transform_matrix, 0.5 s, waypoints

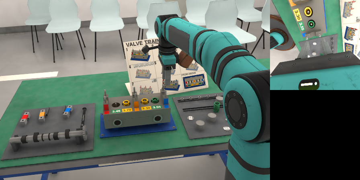R 628 121 985, 0 1 -100, 99 11 0, 42. Camera -269 224 1500, 85 3 -53, 0 -100 -5
matrix: -0.105 0.994 -0.001 0.628 0.994 0.105 0.009 0.121 0.009 -0.001 -1.000 0.985; gripper: 0.042

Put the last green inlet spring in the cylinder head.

matrix: -0.104 0.995 0.000 0.655 0.995 0.104 -0.001 -0.085 -0.001 0.000 -1.000 0.912
